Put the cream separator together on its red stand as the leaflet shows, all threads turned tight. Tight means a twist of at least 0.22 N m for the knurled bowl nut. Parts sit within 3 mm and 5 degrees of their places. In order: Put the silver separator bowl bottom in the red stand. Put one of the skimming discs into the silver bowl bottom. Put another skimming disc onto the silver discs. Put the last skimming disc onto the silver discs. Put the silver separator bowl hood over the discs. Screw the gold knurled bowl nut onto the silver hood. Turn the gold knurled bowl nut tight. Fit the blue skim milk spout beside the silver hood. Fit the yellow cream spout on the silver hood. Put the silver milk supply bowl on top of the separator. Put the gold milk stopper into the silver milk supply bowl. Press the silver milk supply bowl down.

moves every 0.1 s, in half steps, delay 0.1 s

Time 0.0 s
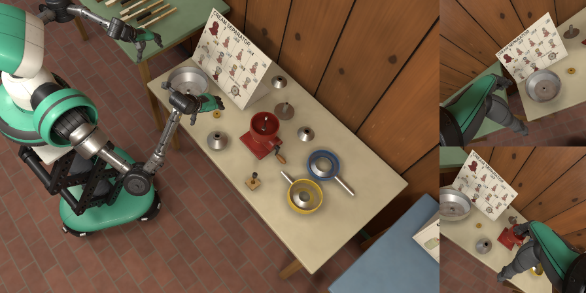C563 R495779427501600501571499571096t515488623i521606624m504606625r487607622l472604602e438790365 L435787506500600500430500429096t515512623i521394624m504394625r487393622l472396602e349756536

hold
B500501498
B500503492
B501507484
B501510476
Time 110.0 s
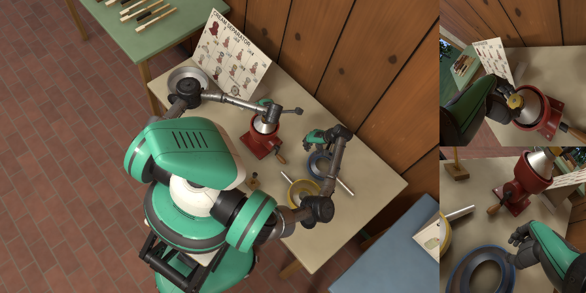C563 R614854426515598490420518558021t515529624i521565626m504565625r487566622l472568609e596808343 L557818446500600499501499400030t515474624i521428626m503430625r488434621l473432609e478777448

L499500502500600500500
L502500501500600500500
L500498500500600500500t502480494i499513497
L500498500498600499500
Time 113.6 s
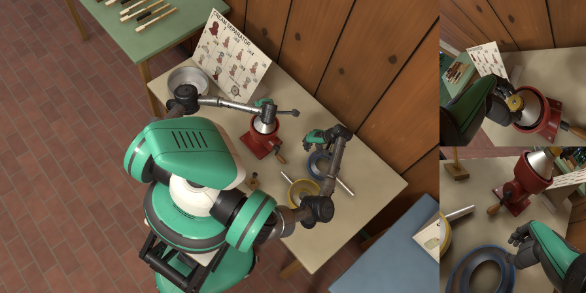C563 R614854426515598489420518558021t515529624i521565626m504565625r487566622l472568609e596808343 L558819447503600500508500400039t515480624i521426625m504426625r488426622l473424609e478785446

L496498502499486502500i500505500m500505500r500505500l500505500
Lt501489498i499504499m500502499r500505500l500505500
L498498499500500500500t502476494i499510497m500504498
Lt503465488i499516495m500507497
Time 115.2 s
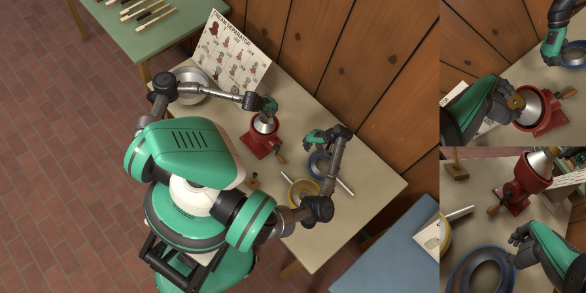C563 R614854426515598490420518558021t515529624i521565626m504565625r487566622l472568609e596808343 L557819447499600500417499445030t515476624i521430625m504432625r488436622l472434609e455779455

L499500502500602500500
L499498502500600500500
L499498502501600498500
L499500502501602498500
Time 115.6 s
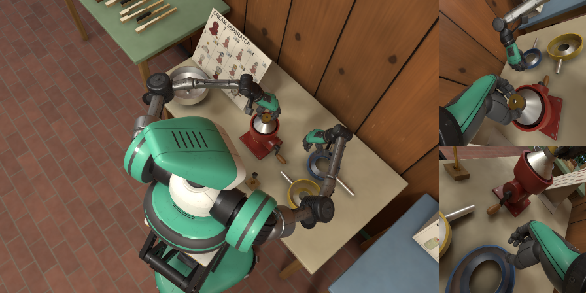C563 R614854426515598490420518558021t515529624i521565626m504565625r487566622l472568609e596808343 L557819447499600501401498516030t515476624i521429626m504432625r488436622l472434609e452781455

L500500500500602500500t499486496i500511497m501504498
L500500500499602502500
L500498500500600500500
L498498499498578499500t500482495i500513497m500506498
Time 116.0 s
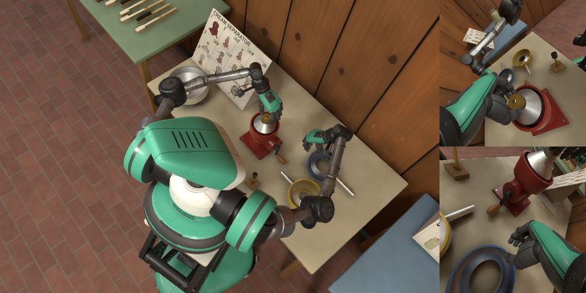C563 R614854426515598490420518558021t515529624i521565626m504565625r487566622l472568609e596808343 L557819447500600501439499579030t515476624i521429625m504431625r488436622l472434609e466783452

L498498499500550500500t501478494i499515496m500507498
L498498499500536500500t502477493i499515496
L498498499500534500500i499516496m500508498
L500498500500534500500t502478494i500515496
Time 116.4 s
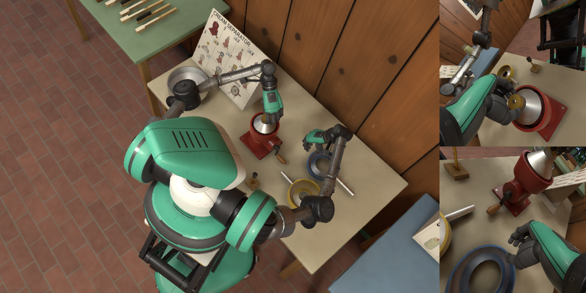C563 R614854426515598489420518558021t515529624i521565626m504565625r487566622l472568609e596808343 L557819447501600500476500597030t514475624i521430625m504431625r488436622l472434609e478781447

L498498499503532500500t502481495i500513497m500506498
L498498496503518500500t501492498i500505499m500502499
L499498494500500500500t500500499i499499500m500499500
L499500494500462500500t500501500i499498500m500498500r500499500l500499500
